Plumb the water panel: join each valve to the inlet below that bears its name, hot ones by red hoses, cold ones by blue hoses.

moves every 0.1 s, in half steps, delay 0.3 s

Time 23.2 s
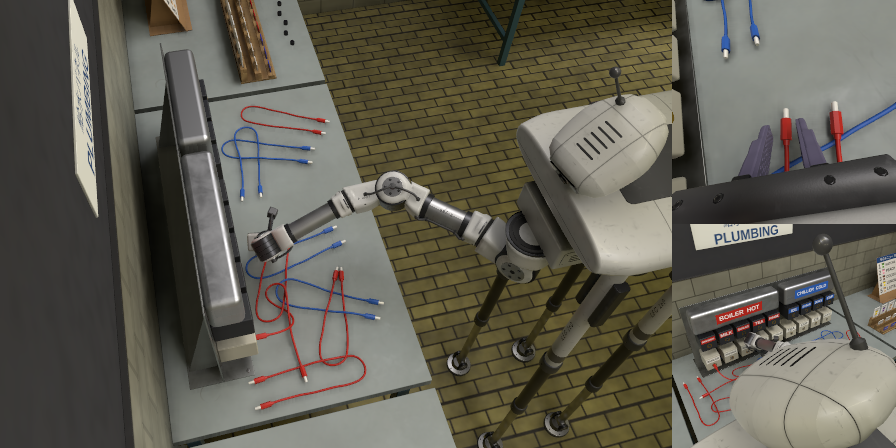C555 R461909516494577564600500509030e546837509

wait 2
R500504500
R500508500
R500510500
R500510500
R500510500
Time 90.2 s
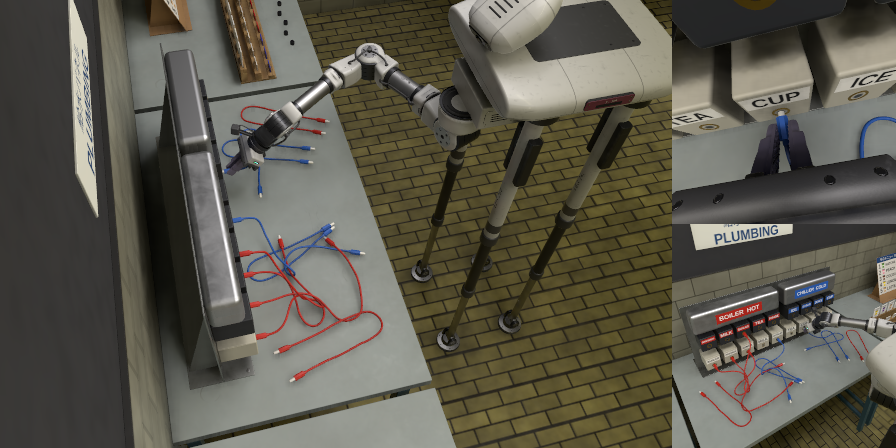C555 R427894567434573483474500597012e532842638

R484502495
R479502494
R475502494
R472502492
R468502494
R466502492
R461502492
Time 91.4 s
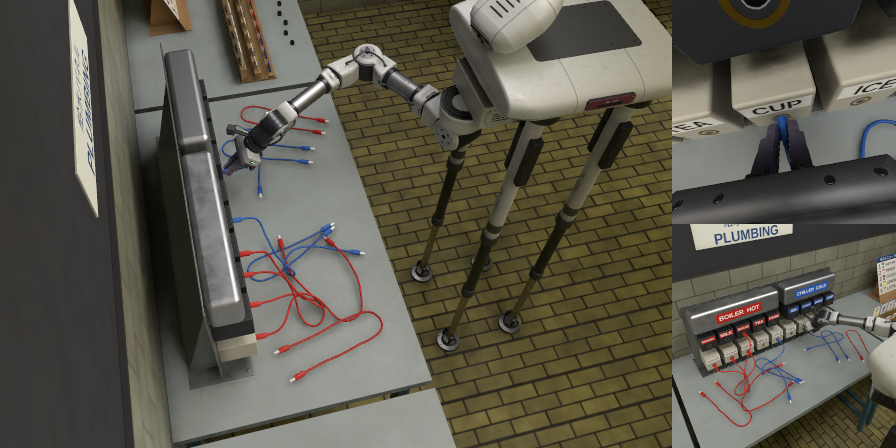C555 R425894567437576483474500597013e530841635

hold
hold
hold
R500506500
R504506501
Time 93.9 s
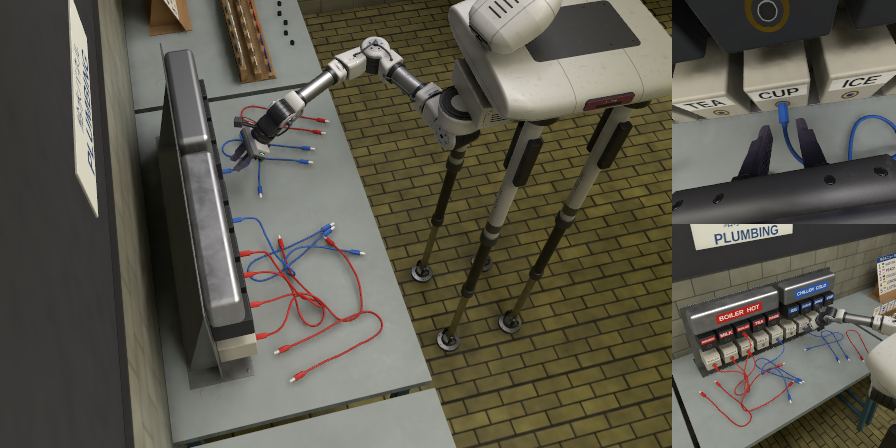C555 R434887569441576473459500591030e539838644

R551488521499430498500e518552511
R553490520502430499500e508544504
R554492522502430499500
R556500524501430497500
R554498524501432497500
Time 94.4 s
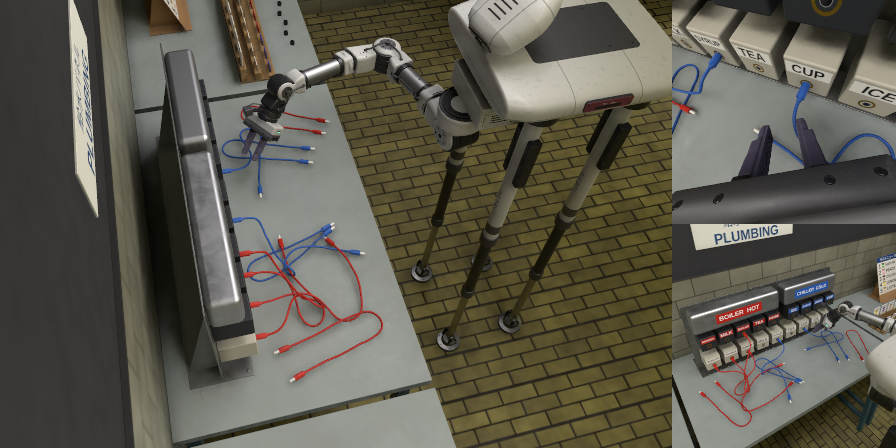C555 R446882574466576445415500553030e546847648

R555502526502432499500
R553504527502430499500
R553508527501430497500
R551510525501430497500
R548510524502430499500
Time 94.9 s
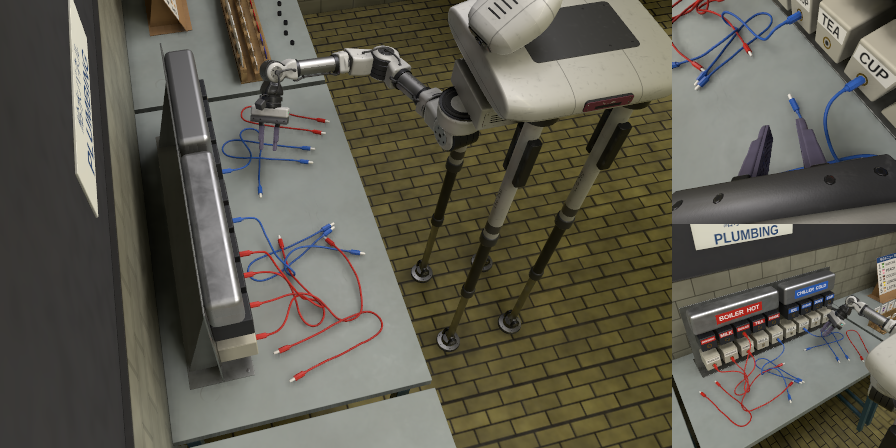C555 R460881581503576436400500495030e543851646

R544512524502432499500e470470478
R542514524502432499500e470442480
R537516522502430499500
R532518521502430499500
R527526517502432499500e470422466
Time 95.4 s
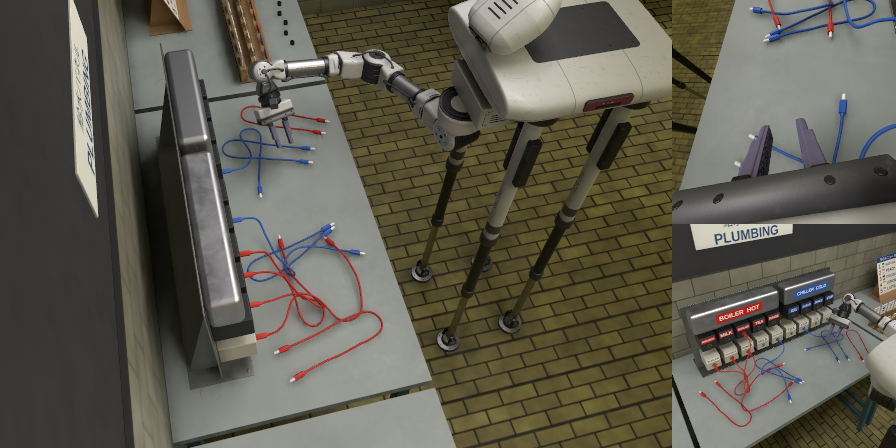C555 R472884587540576449421500438030e535846641

R520532515503436501500e469402462
R513538515503444501500e472428461
R509548510500452500500e475478468
R504548507500466500500e482496478
R503540503500480500500e491514490
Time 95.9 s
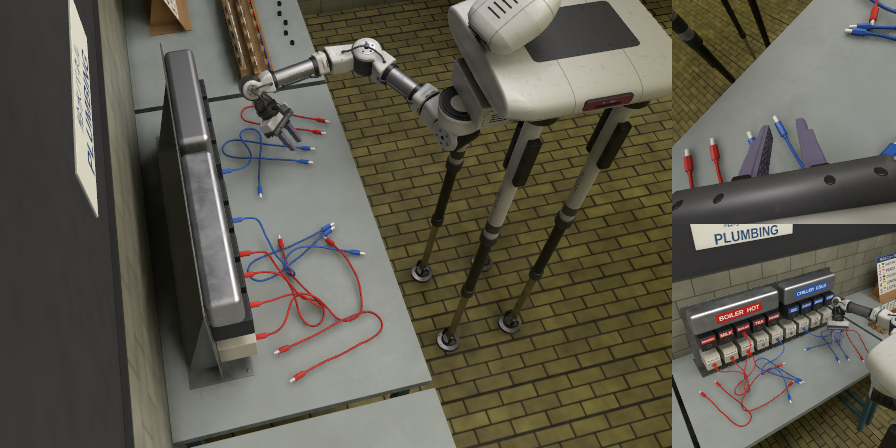C555 R480892592561577484474500404030e527831632

R502524499e494512496
hold
hold
hold
R511516501
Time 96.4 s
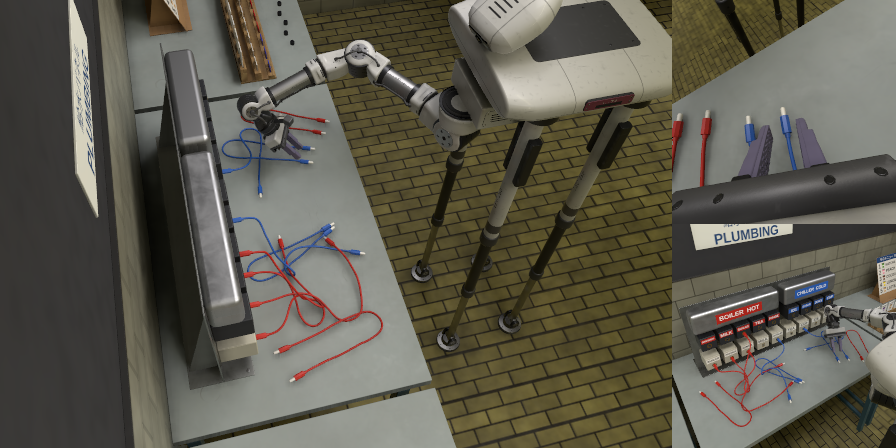C555 R480900593564577494490500400030e525832629

R520534502
R520542502
R513540500
R508534499
R504526501
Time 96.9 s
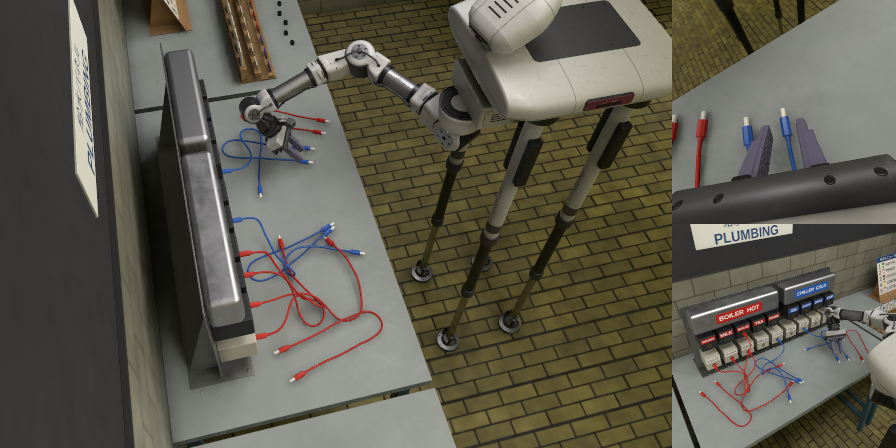C555 R483904593564577494490500401030e526834631

hold
R500504500
hold
hold
R500502500500500500470
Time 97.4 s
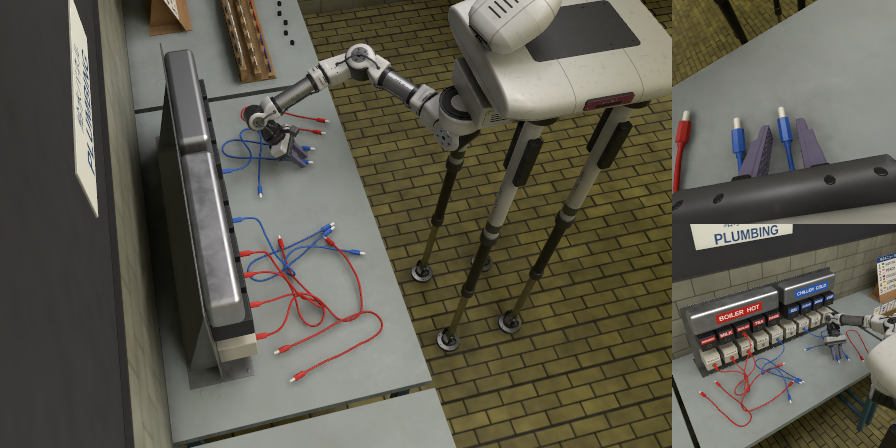C555 R484910593564577494490500401030e526837631

hold
hold
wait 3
R498488501
R498464501
R496440499500506500500
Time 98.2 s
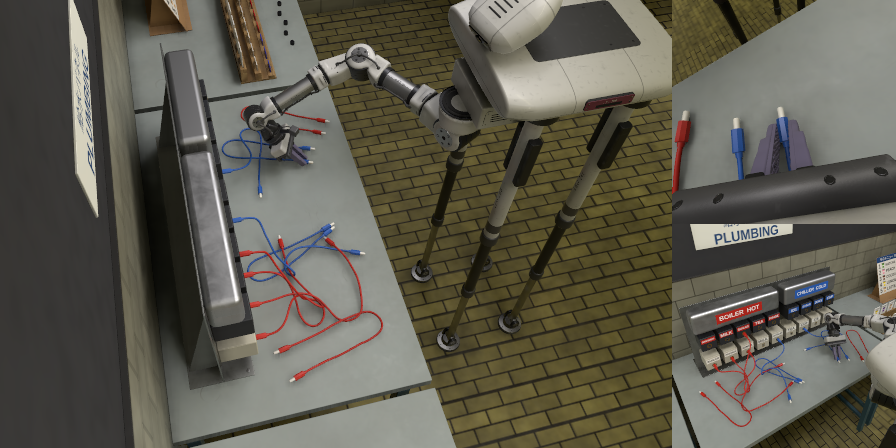C555 R484910593564577493490500401012e526837631

R491426499498520501500
R487430498497534499500
R485440499499546498500e522470516
R480450498499556498500e525474519
R474456498500562500500
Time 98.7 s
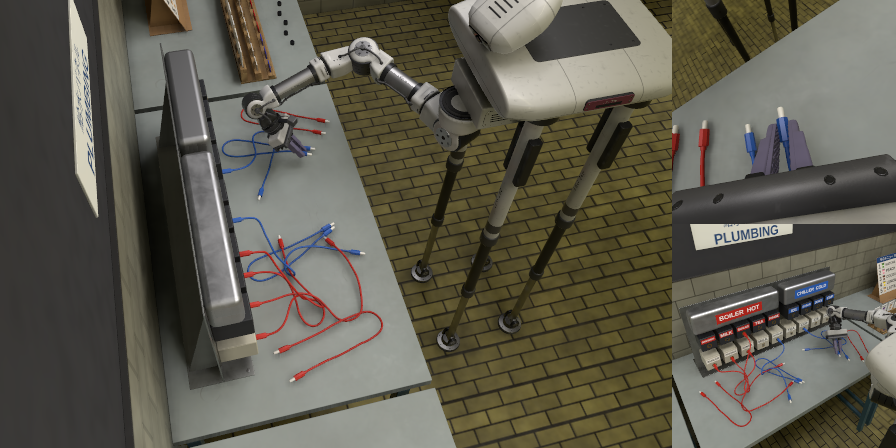C555 R483896593562577485477499403012e529831633

R468464500498564501500
R464472499498566501500
R460480499498566501500
R456484500498566501500e530486522
R454488500498564501500
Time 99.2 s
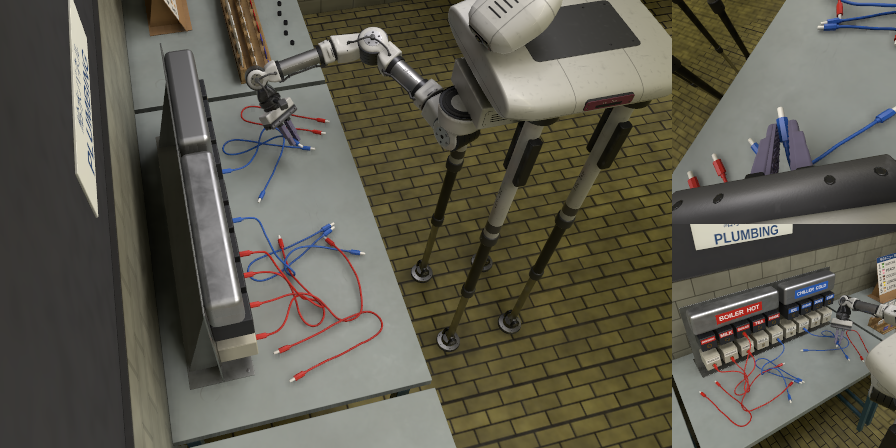C555 R475886592546576455430500428012e536826639

R452492501498566501500
R448496502498566501500
R446498503500566500500
R446500501501564502500e530478513
R446502503499566503500e528470510
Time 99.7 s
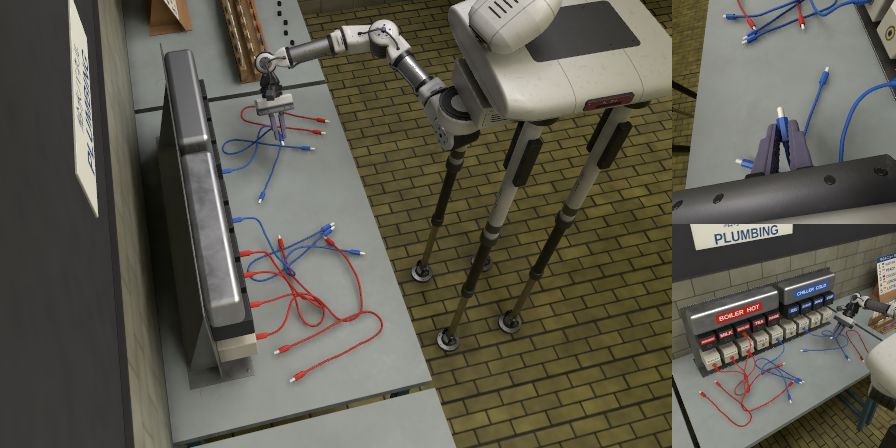C555 R463883592514575436402500479012e544824644

R446506503499566503500
R446508503499566503500
R446508503499564503500
R448508502499564503500
R450506502499566503500e496448476
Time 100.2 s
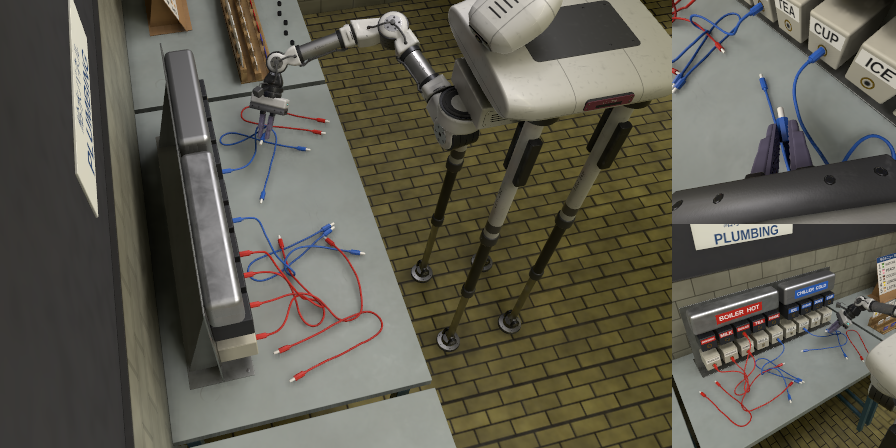C555 R449884593476575439407500537012e550817646

R456506500501562502500e488450470
R470502499501540502500e490464476
R487500498500518500500
R498500501500504500500
hold
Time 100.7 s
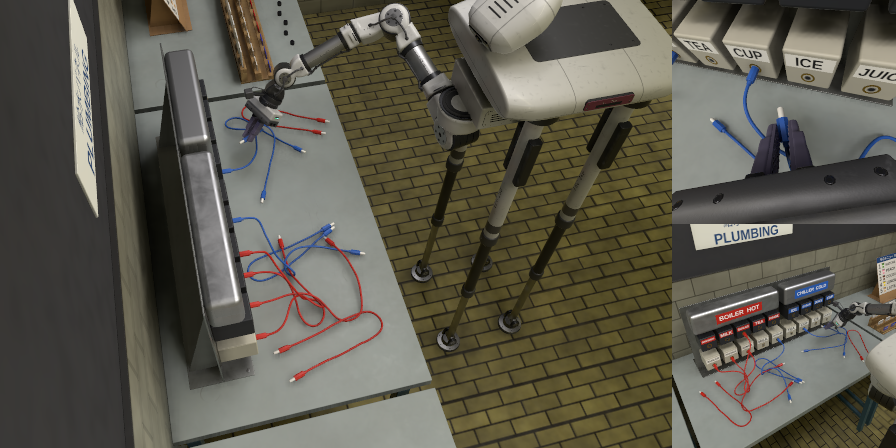C555 R438886593448575459437499578012e548806641

hold
hold
Re503510508
Re506526517
Re508540525
Re511546526
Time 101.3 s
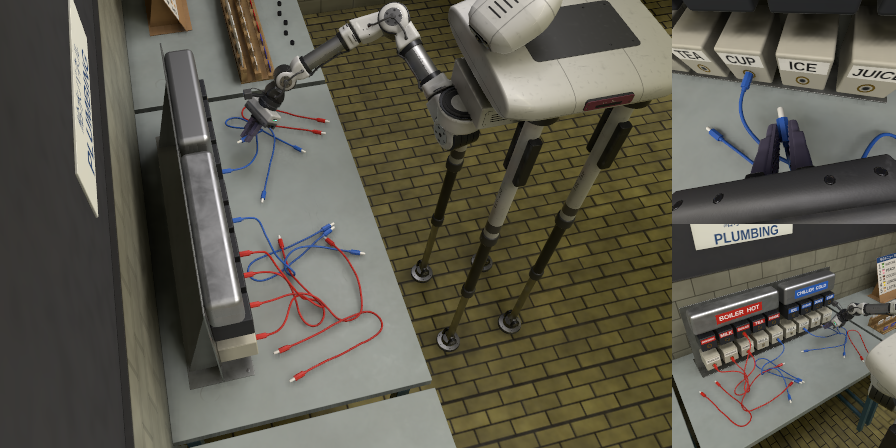C555 R438886593447575459439499579012e548806641

Re511550526
Re511556526
Re508562525
R500502500e508568523
Re506570519
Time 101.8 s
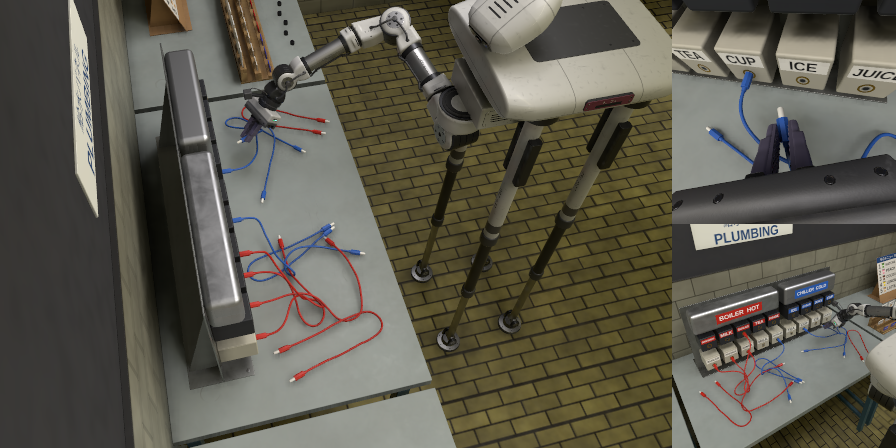C555 R438886593447575459438499579012e551818647

Re505574515
R498502501498504501500e503568509
R490508501498516501500e497546503
R483514499498528501500
R478518497500532500500
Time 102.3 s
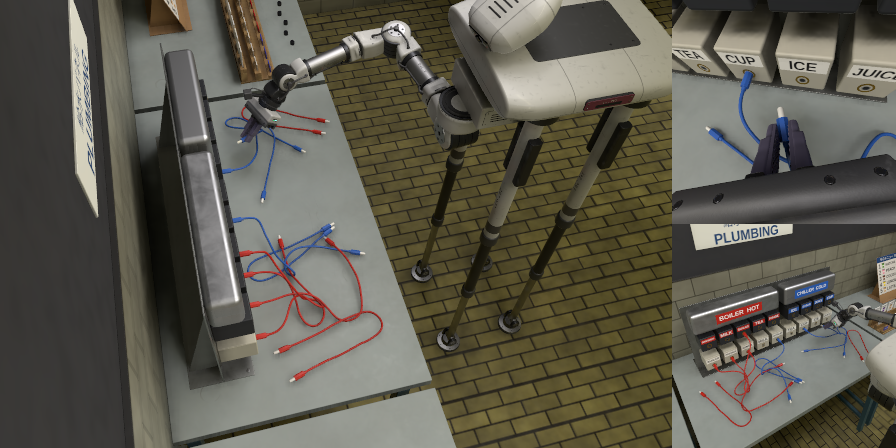C555 R438886593447574459438499579012e552836652

R474524498500532500500
R470522497500532500500
R470522497501530502500
R475518494501522502500
R480512496498514501500
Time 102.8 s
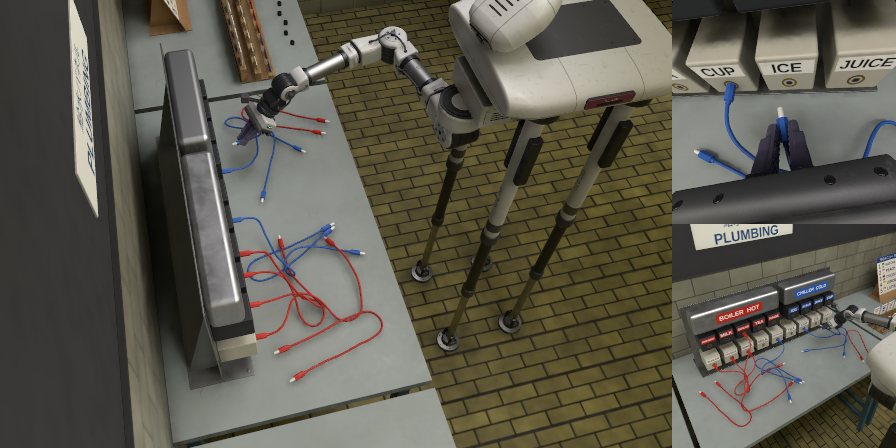C555 R432891593439574473460500591012e548834649

R489506499500508500500
hold
hold
hold
R488500496498502501500
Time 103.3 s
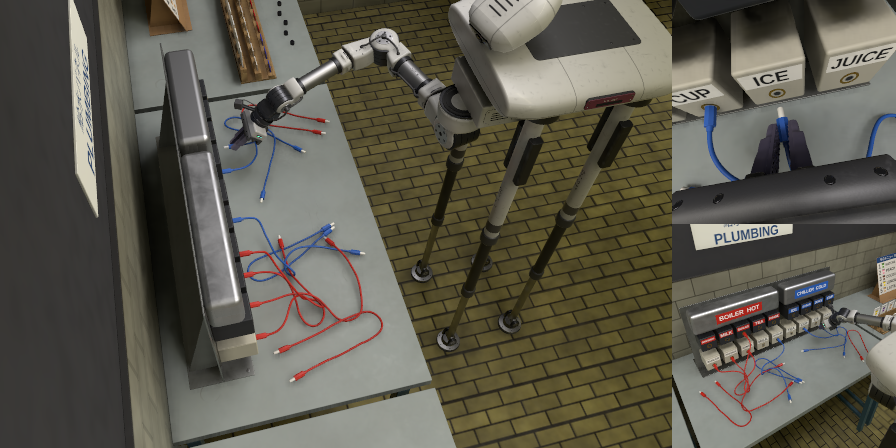C555 R427894592435574482474500596012e543834646

R476500491
R476500491
R481500494
R486502496
R488502496
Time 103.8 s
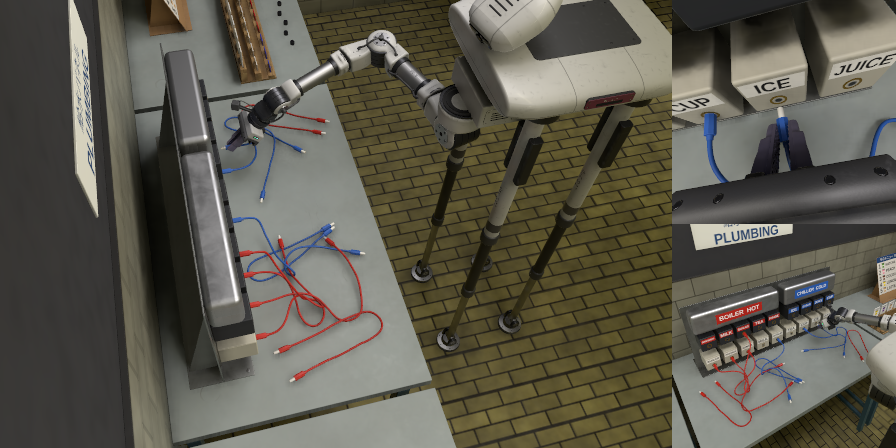C555 R423894591435574482474500597012e540835644

R486502496
R482500496
hold
hold
hold
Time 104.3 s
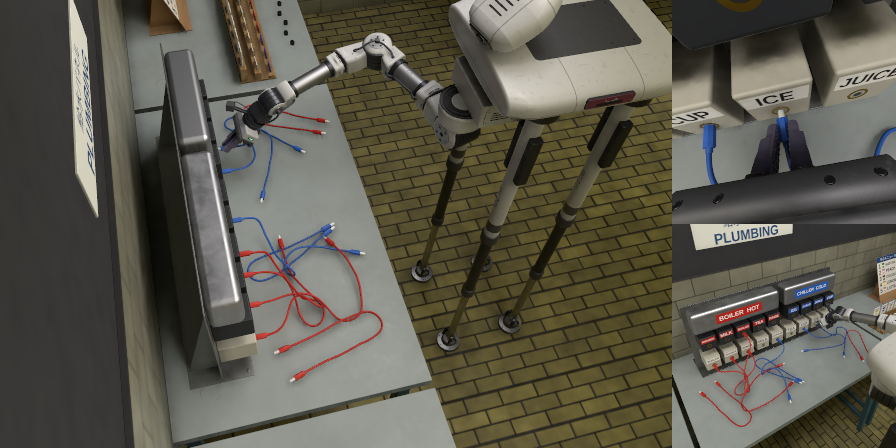C555 R420894590435574483474500597012e538836642

R493500498
R489500497
R484502495
R481502494
R477502495
R477502495
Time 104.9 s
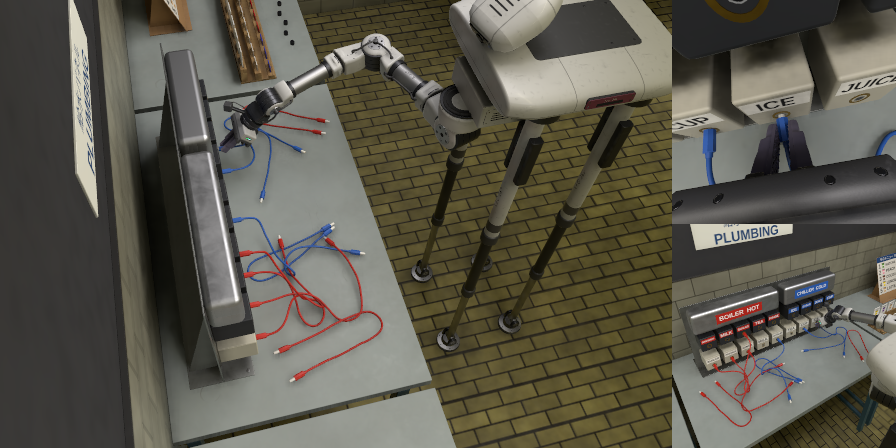C555 R420894590435574483474500597012e537836641

R477502493
R472502492
R468502492
R463502491
R458502488
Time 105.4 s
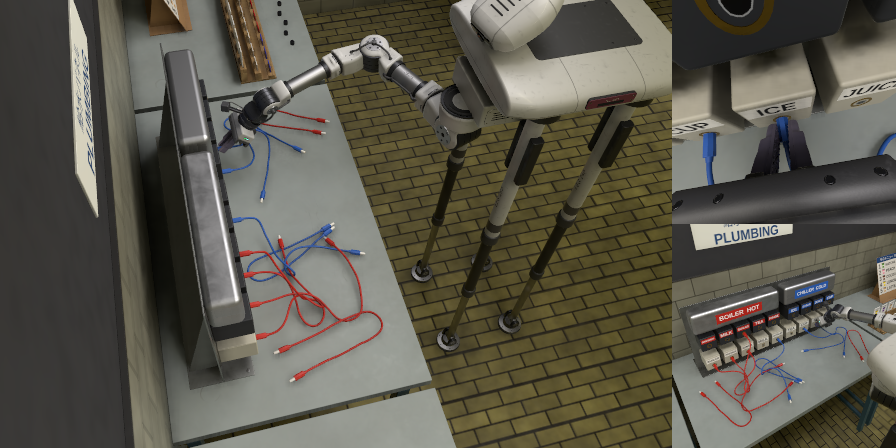C555 R419894589437576483474500597012e535836640

R496506499500500500500
hold
R495508497500500500500
hold
R492508496
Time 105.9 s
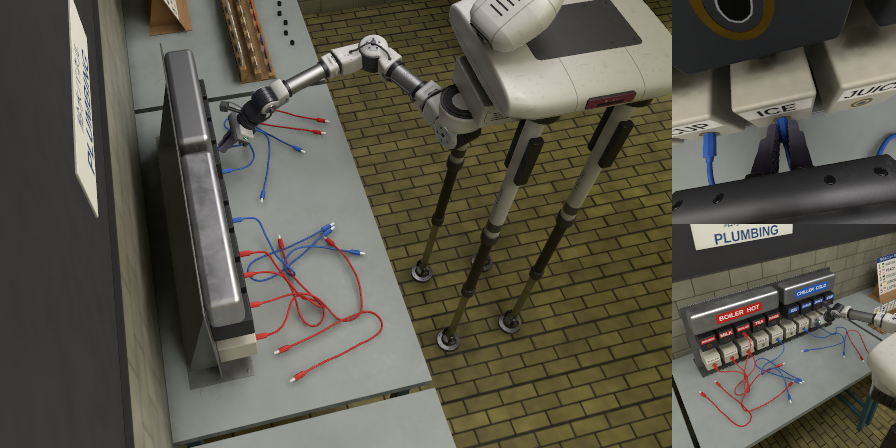C555 R418894589438576483474501597012e535836640

hold
R495508497
R499508498
R502508499
hold
hold
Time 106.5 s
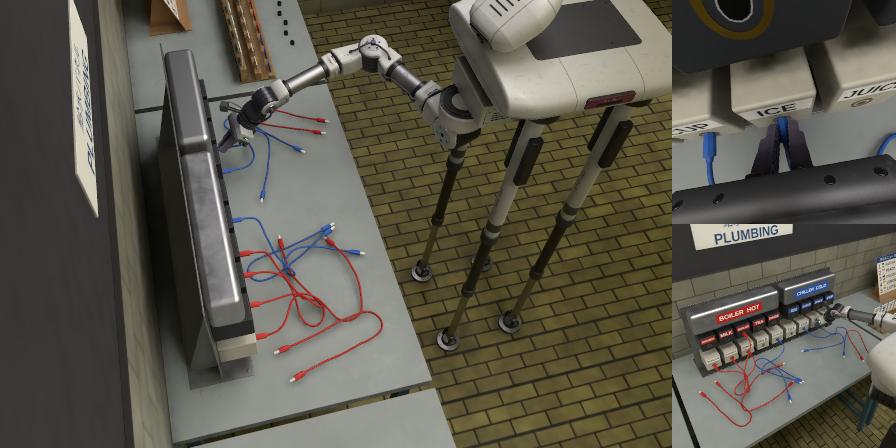C555 R418894589438576483474501597012e535836640

R500500500500500500500
hold
hold
hold
R500500500500500500518
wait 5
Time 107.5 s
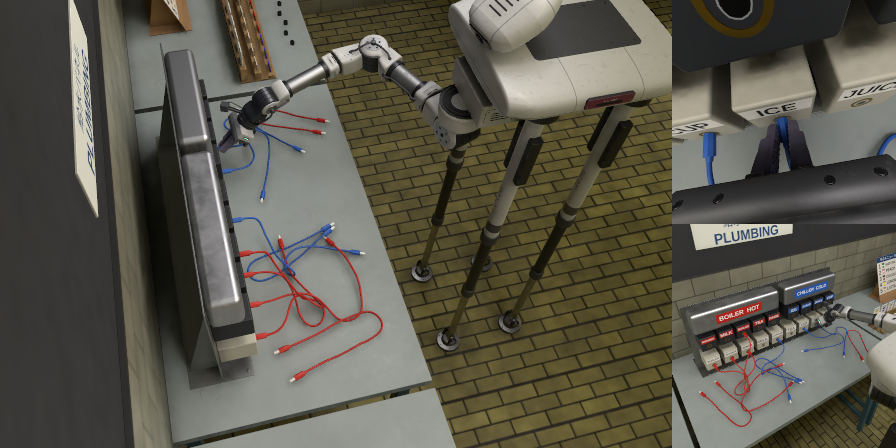C555 R418894589437576482474501597022e535836640

R504498501
R521484499501498497500
R539470498501492497500
R546464493502478499500
R544470486500462500500
R541476478499448498500
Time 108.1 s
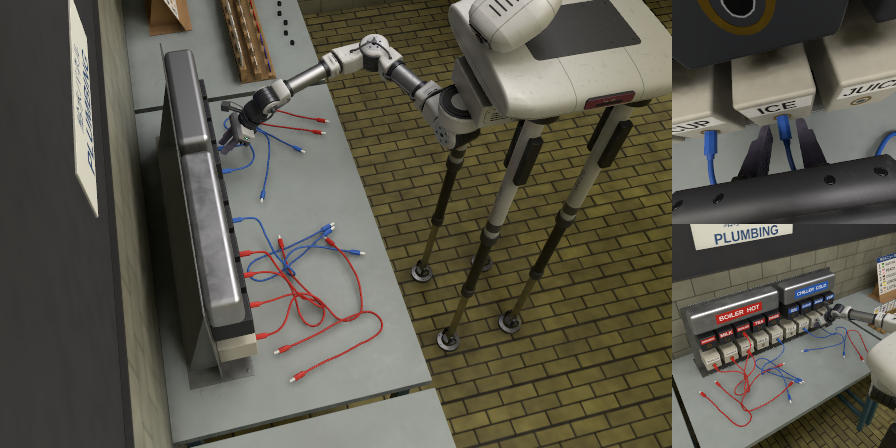C555 R421892589438577482473500596030e538833642

R543482471499440498500
R549484465502436499500
R554484459502432499500
R557486456500430500500
R560490451499430498500
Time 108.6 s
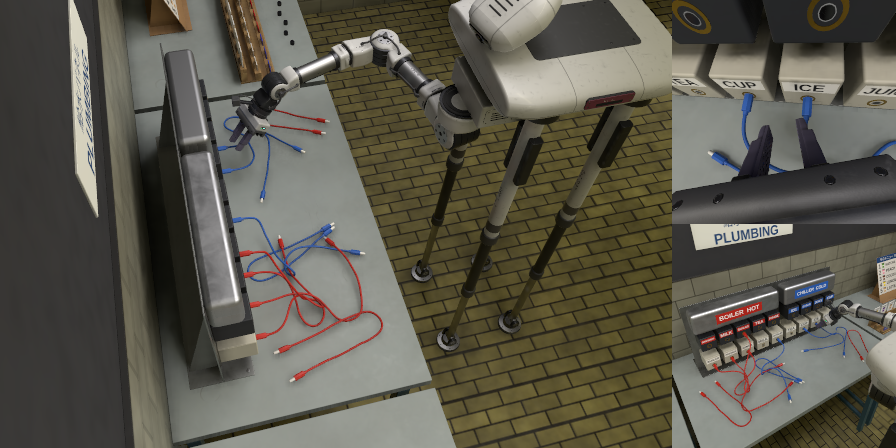C555 R433885584450577460437500578030e544838647

R564492445499430498500
R565492443502430499500
R567496440502432499500
R568496438500432500500
R570500437499432498500
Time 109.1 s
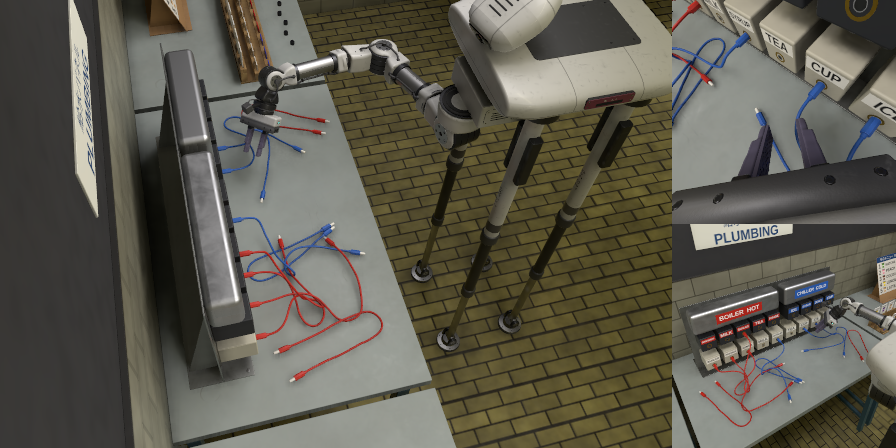C555 R449882572483577438404500527030e541846645

R570500437501432497500
R568502438502432499500
R568502438500430500500
R567504440499430498500
R563506441501432497500
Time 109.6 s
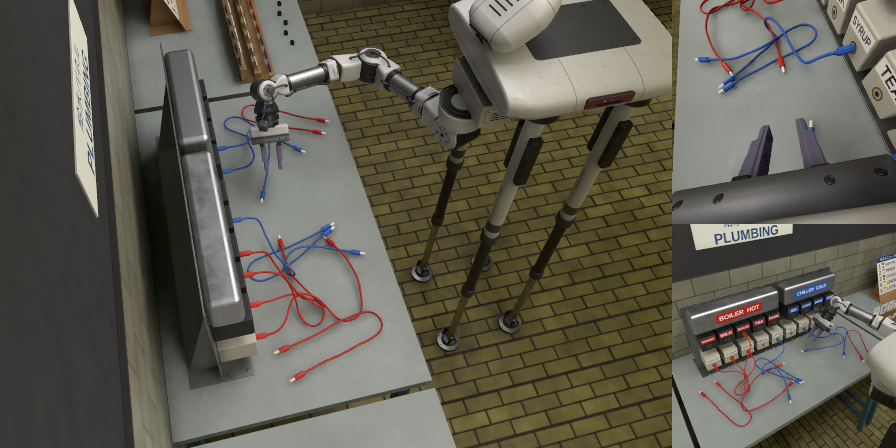C555 R467881556521577440406500467030e531847636

R561508442502432499500
R558508445500432500500e454490437
R555508450500432500500e455466435
R550510454500432500500
R545510458500432500500
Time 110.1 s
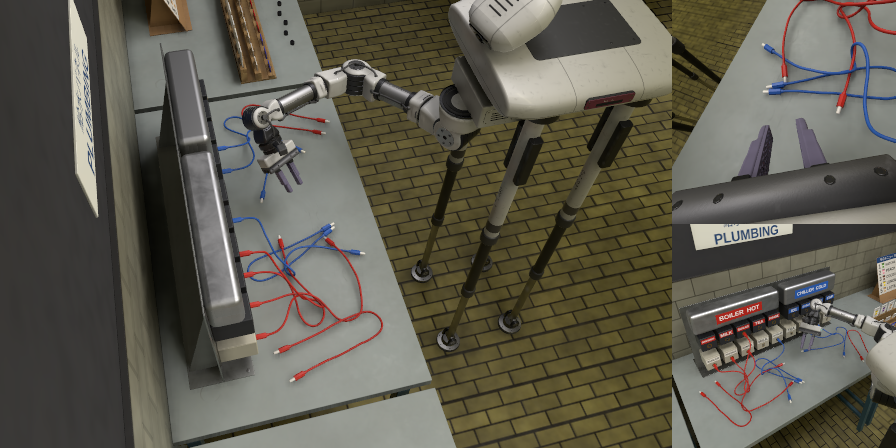C555 R483882541552577464443500418030e518847621

R540514462502432499500e465424421
R534514468502432499500e473390418
R527514474501434502500e480402414
R523524480500434500500e485452423
R516534484500438500500e487474428
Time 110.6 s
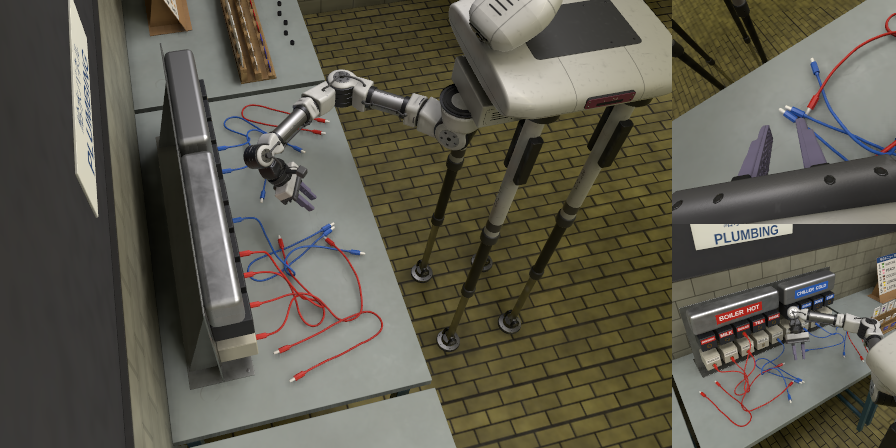C555 R495885530564577501501501400030e509832602

R511544488500448500500e489492441
R508548491500460500500e492504456
R505546496500476500500e494514475
R502538499500488500500
R500522500
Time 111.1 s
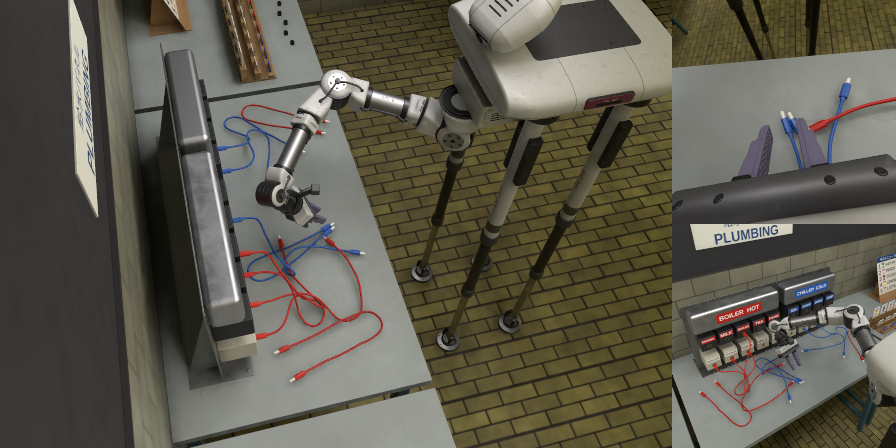C555 R500893526554577533551500414030e506825585

hold
hold
R498502501500500500484
R491514499
R482530496
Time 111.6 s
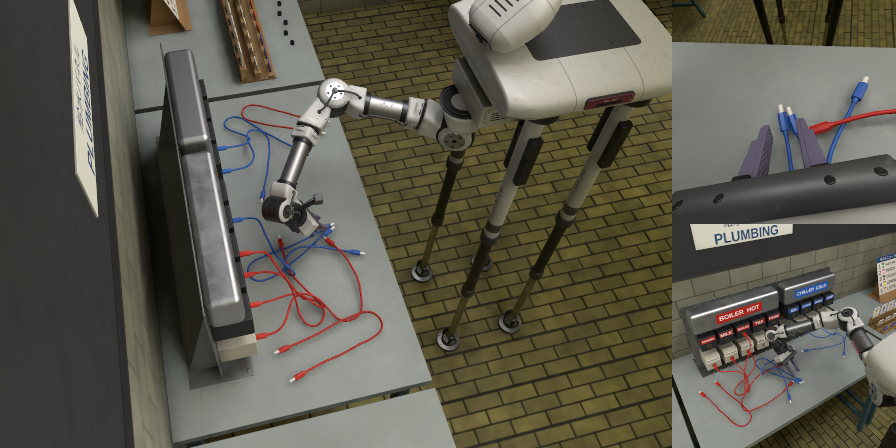C555 R501900525552577537558500419030e505828583

R479538494
R484538497500502500500
R493530498
R498522501500500500509
R500514500
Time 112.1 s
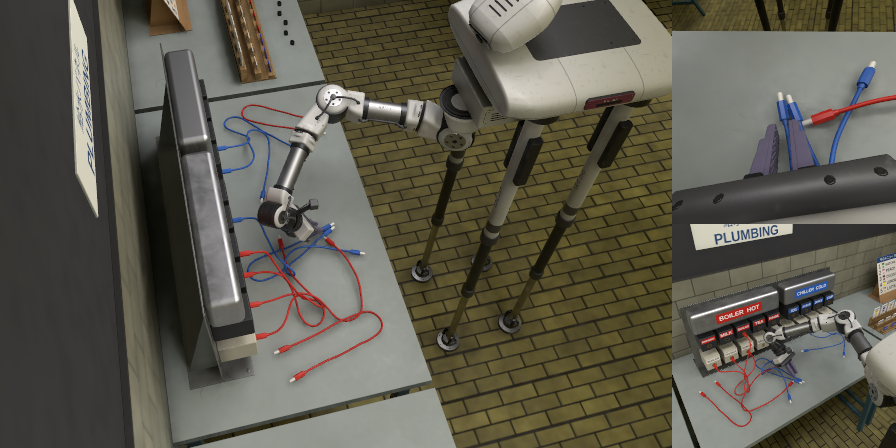C555 R497907525552577537558500418014e504833580

hold
hold
hold
hold
hold
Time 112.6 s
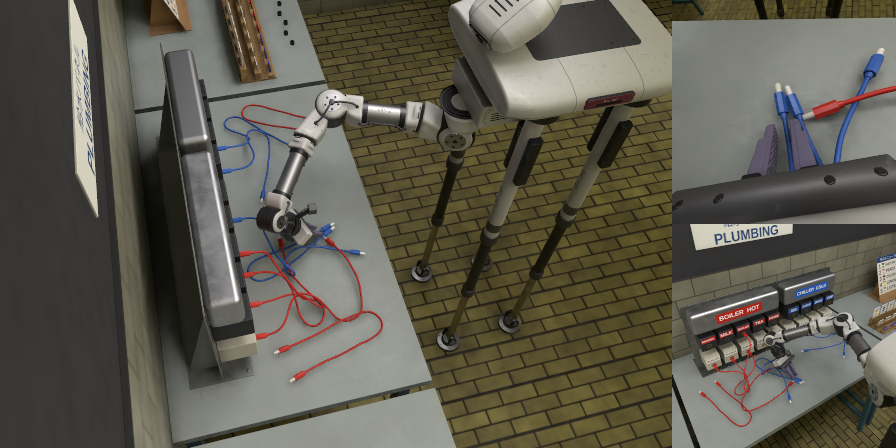C555 R497910525552577537558500418023e504835580

R502500499
R504500501
R510500505
R516500510
R521500514
R525500517
R525502517
